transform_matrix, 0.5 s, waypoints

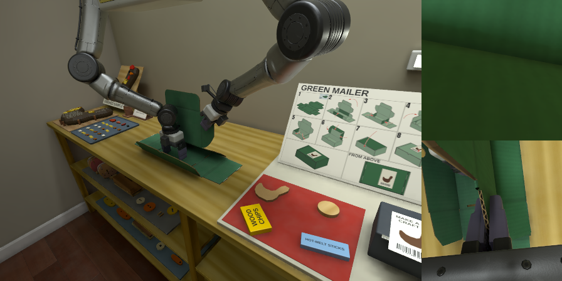R 51 -135 154, 0 64 -76, 99 -10 -9, 2. L 5 13 15, 0 0 -100, -8 -100 0, 90. Base. Camera -560 -604 478, 72 53 -45, 56 -82 -7
right matrix: 0.137 0.991 -0.004 0.051 0.758 -0.102 0.644 -0.135 0.638 -0.091 -0.765 0.154; gripper: 0.002
left matrix: 0.997 -0.079 0.000 0.005 -0.079 -0.997 0.000 0.013 0.000 0.000 -1.000 0.015; gripper: 0.090
base: 0.000 0.000 0.000

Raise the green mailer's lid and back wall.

right matrix: 0.261 0.955 -0.140 0.097 0.740 -0.104 0.664 -0.141 0.620 -0.277 -0.734 0.164; gripper: 0.020
left matrix: 0.997 -0.080 -0.001 0.006 -0.080 -0.997 0.000 0.015 -0.001 0.000 -1.000 0.005
